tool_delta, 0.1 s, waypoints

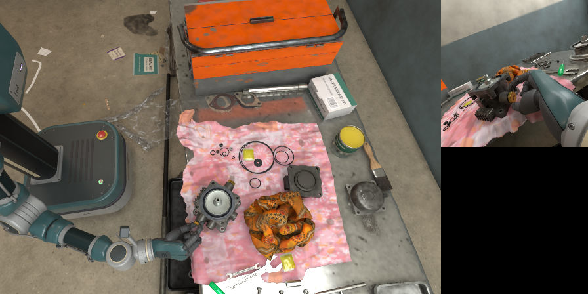R -58 829 118, 64 33 69, 77 -34 -54, 6, tips 1 32 124, 30 63 126, 7 45 76, -10 41 67, -21 40 61. Camera 862, 1 91 41, 100 -2 0

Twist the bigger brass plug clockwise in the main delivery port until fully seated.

R499500500500500501503t497497500i501502500m500500500r500500499l500500499
